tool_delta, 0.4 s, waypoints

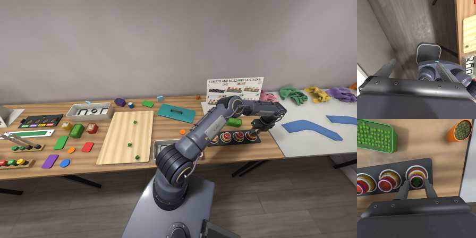R 519 696 429, 0 100 0, 100 0 2, 40. L -434 274 -207, 0 100 0, 34 0 94, 110. Base. Head -70 52. Camera 1524, 0 79 62, 100 0 0

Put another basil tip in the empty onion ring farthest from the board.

R509476453500500500500 L500500500500500500500 B500500500 E501500
